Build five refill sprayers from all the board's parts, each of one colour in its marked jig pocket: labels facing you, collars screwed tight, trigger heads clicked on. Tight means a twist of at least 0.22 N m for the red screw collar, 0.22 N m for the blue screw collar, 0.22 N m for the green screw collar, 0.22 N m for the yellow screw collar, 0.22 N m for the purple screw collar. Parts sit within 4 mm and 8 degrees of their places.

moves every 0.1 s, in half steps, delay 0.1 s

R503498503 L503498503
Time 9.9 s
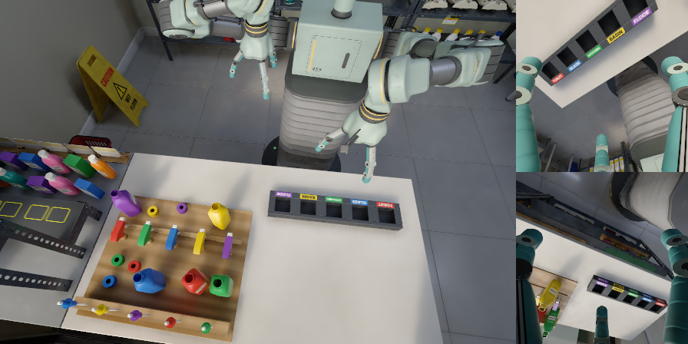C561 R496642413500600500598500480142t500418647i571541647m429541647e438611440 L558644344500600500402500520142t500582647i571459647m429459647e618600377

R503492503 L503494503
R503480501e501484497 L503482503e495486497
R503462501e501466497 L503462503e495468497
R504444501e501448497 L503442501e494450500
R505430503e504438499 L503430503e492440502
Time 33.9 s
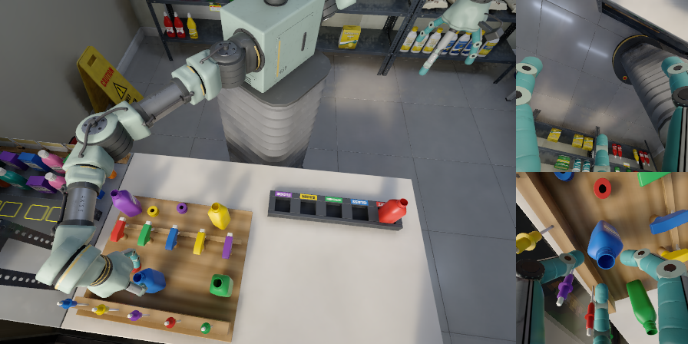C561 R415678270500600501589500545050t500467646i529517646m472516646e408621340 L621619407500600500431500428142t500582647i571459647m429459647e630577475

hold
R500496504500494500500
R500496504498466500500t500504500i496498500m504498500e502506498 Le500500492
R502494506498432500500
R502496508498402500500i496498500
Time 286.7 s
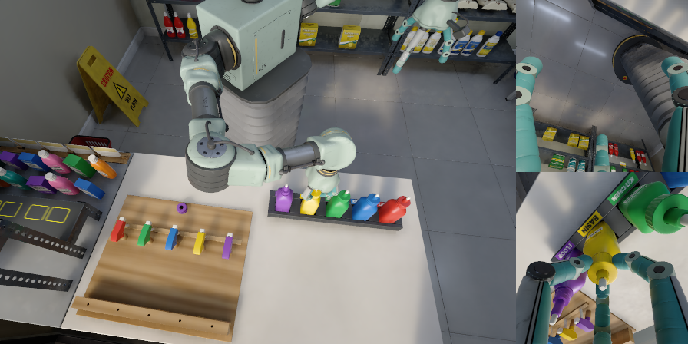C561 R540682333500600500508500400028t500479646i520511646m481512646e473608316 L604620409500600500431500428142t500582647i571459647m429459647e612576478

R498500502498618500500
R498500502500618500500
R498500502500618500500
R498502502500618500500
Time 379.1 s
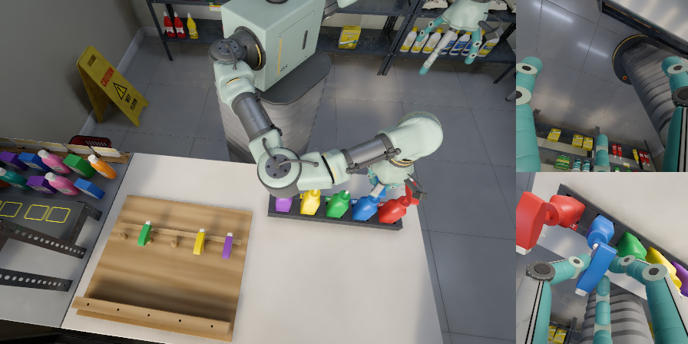C561 R580664328508600499401508511021t500477647i513509645m487509644e508624318 L621620408500600500431500428142t500582647i571459647m429459647e630576476

R498498502
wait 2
R506498500498500502500
R512498498496500504500
R514500498496500504500
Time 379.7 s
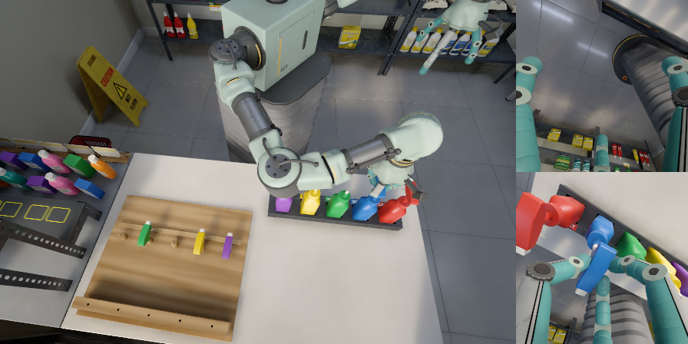C561 R581664328507600499401507511021t500477647i513509645m487509644e508624318 L621620408500600500431500428142t500582647i571459647m429459647e630576476

R512504500496500504500
R506508500
R502510500e510502504
R498512500e506504502
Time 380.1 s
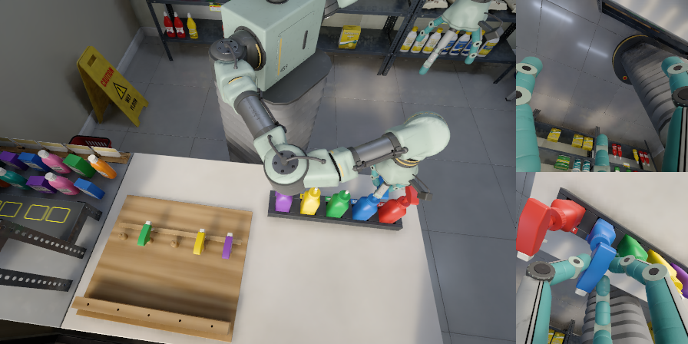C561 R583665328505600497401505511021t500477647i513509645m487509644e512623319 L621620408500600500431500428142t500582647i571459647m429459647e630576476

R498510502e504504502
Re504502502
R498500502
hold
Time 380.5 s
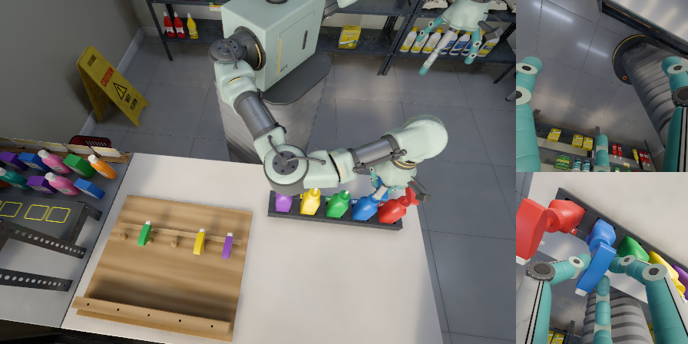C561 R583667328505600497401505511021t500477647i513509645m487509644e512623319 L621619408500600500431500428142t500582647i571459647m429459647e630575476

hold
hold
hold
R498506502 Le494508494
R498514502
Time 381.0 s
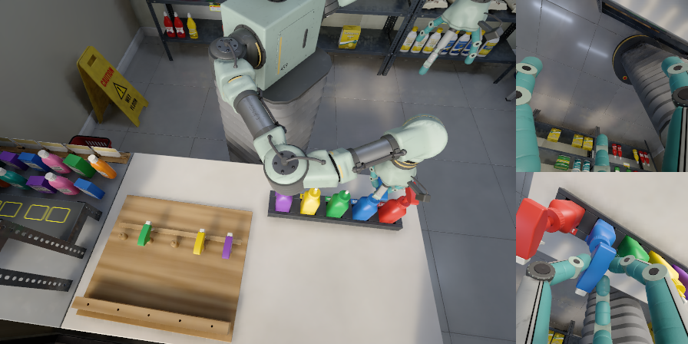C561 R583667328505600497401505511021t500477647i513509645m487509644e511623319 L621620408500600500431500428142t500582647i571459647m429459647e630576476

R496522502
R496524500
hold
R498518500
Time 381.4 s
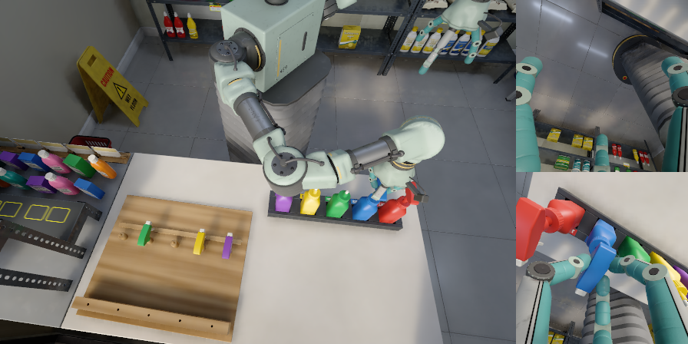C561 R583669328506600496401506511021t500477647i513509644m487509644e511625319 L621619408500600500431500428142t500582647i571459647m429459647e629576476

R498506500
R498500502
R498498502
hold
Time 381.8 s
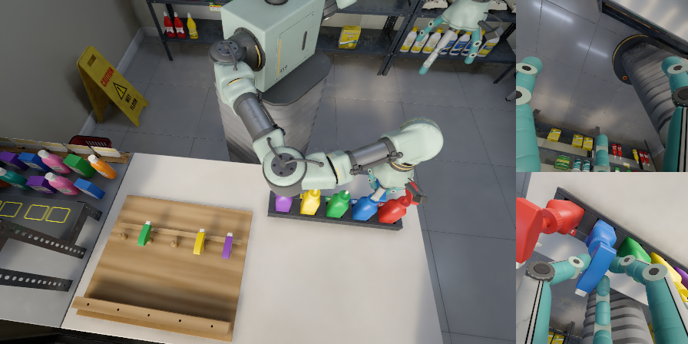C561 R583670328505600497401506511021t500477647i513509644m487509644e511625319 L621620408500600500431500428142t500582647i571459647m429459647e629576476

hold
hold
Rt500512495i497495498m503495498
R498498502t500500499i499500500m501500500
Rt500498500i501501500m499501500
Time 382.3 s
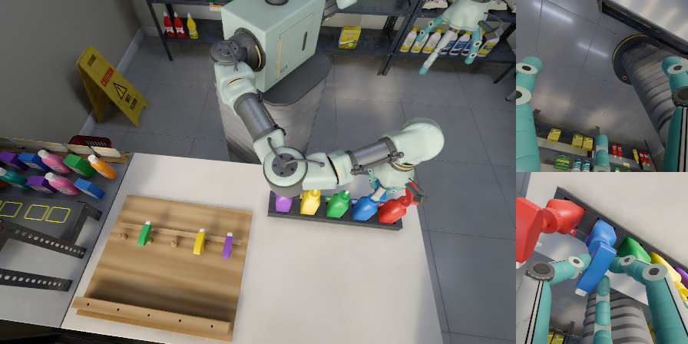C561 R583670328505600497401505511021t500477647i513509645m487510645e511625319 L621619408500600500431500428142t500582647i571459647m429459647e629576476

Rt500497500i503501500m497501500
Rt500497500i504501500m496501500
R498492500t500493500i511505501m490504501
R496464502t500485500i518509502m483508502
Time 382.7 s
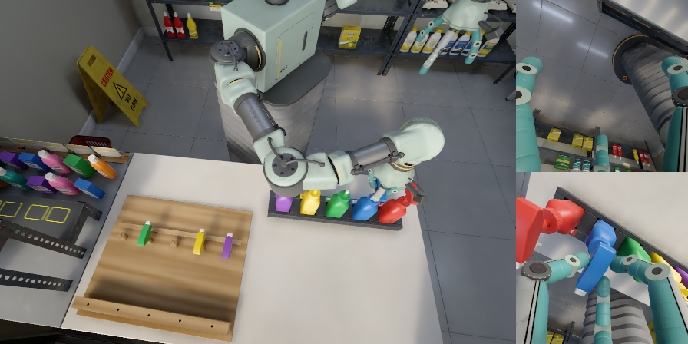C561 R583670328505600497401505511031t500471647i517511645m482512645e511625319 L621620408500600500431500428142t500582647i571459647m429459647e629576476

R488434500t500487500i517509502m483509502
R452422497t500492500i512506501
R408434491m493503500
R364462484i503501500
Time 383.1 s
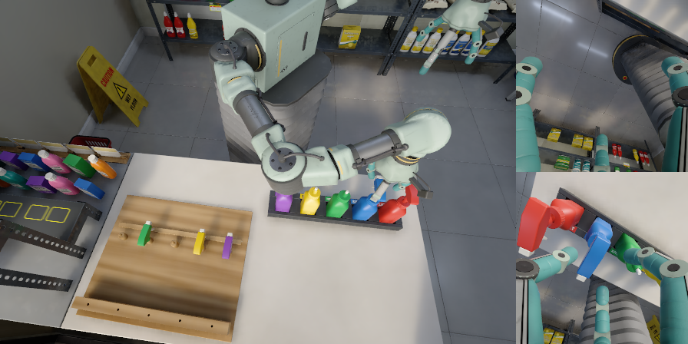C561 R580661327505600496401505511063t500459647i533520647m467520647e510620319 L622620408500600500431500428142t500582647i571459647m429459647e629576476

R338490481502502502500
R326506479e346522470
R324516479
R326518479
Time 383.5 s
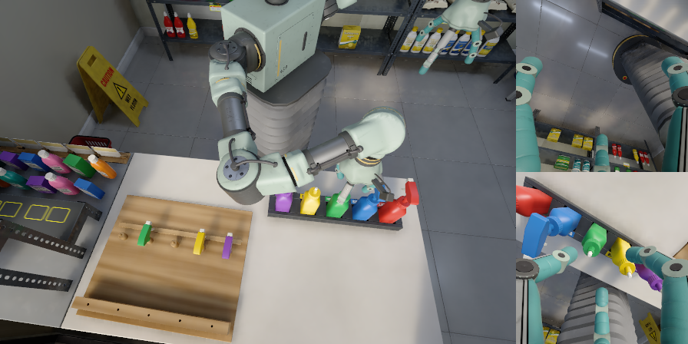C561 R554659324505600497401505512065t500459647i535520647m465520646e489619313 L621619408500600500431500428142t500582647i571459647m429459647e629576476

R326518481502500504500
R328520483
R328524483
R328528483
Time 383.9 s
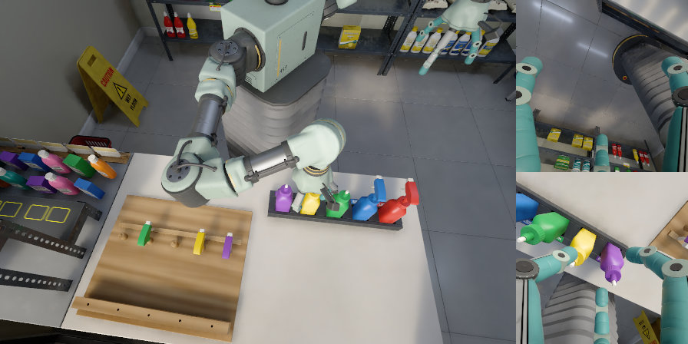C561 R526662321504600497401504512066t500459647i535520647m465520646e460622313 L621619408500600500431500428142t500582647i571459647m429459647e629576476

R328530481502502502500
R328532481
R330534483
R330536483
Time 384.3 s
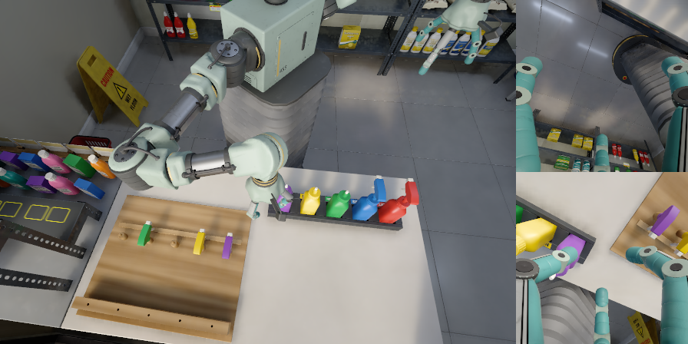C561 R498668317503600498401504513066t500459647i535520647m465520646e431622323 L621619408500600500431500428142t500582647i571459647m429459647e629576476

R332538483500500504500
R332540483
R334540483e402472614
R332542483500502502500
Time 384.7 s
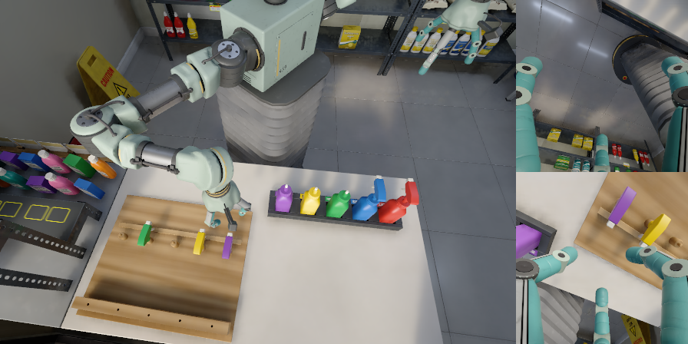C561 R471675314502600499401502513066t500459647i535520647m465520646e407617342 L621619408500600500431500428142t500582647i571459647m429459647e629576476

R334544483
R332546481500502502500
R332546481
R332546481e469494566
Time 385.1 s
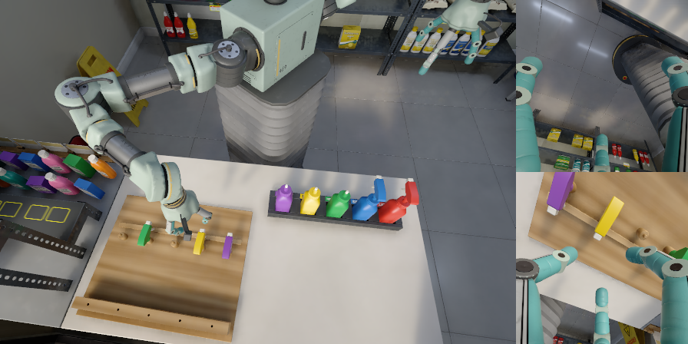C561 R443682311501600499401502513066t500459647i535520647m465520646e395613360 L621619408500600500431500428142t500582647i571459647m429459647e629576476

R334546483500502502500e475500556
R342546484e483508538
R352544486e490508524
R378534488500500502500e494510514
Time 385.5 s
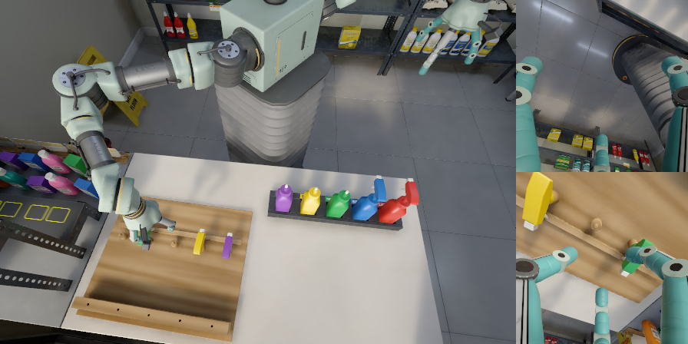C561 R417691307501600500401501514066t500459647i535520647m465520646e390612370 L621620408500600500431500428142t500582647i571459647m429459647e629576476

R406526493
R444514497
hold
R492498502
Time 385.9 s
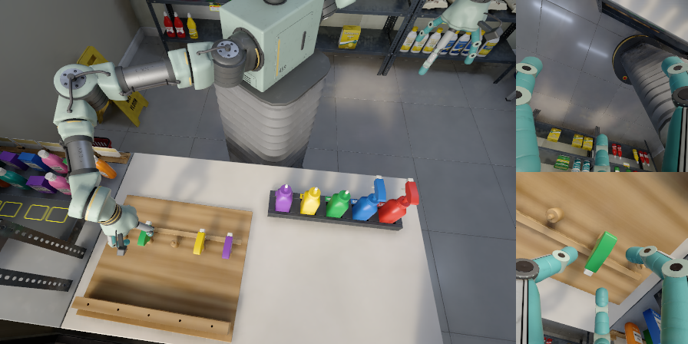C561 R402695306501600500401501514066t500459647i535520647m465520646e389613372 L621619408500600500431500428142t500582647i571459647m429459647e629576476

hold
hold
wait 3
R502498504
hold
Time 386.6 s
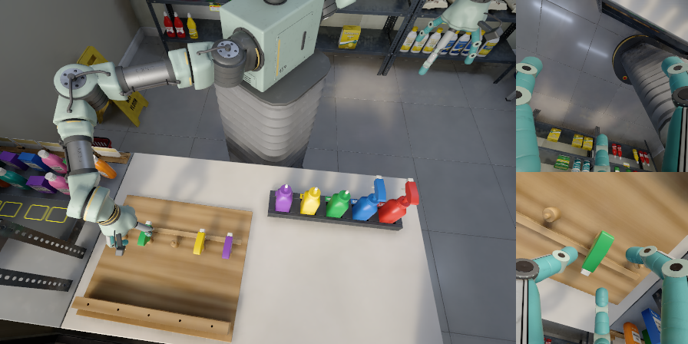C561 R401695306500600500401500514066t500459647i535520647m465520646e389613372 L621619408500600500431500428142t500582647i571459647m429459647e629576476

R502496504
hold
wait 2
R500516500t500505500i496498500m503498500
R498534498500500502500t500513500i489494500m510494500
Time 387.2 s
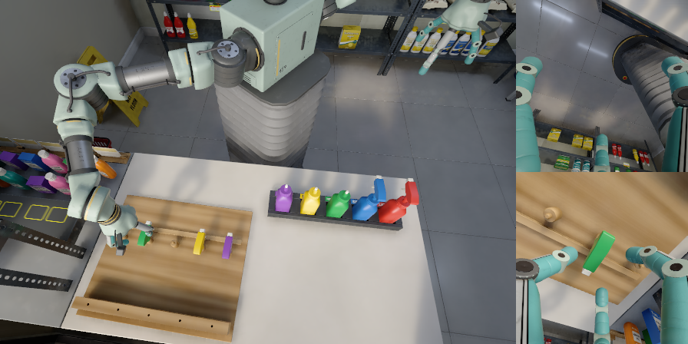C561 R402695306500600500401500514066t500459647i535520647m465520646e389613372 L621619408500600500431500428142t500582647i571459647m429459647e629576476

R500546498t500513500m510494500
R500546498t500513500i489494500m510494500
R500538502t500513500i489494500m510494500
R498526502t500506500i491495500m510494500
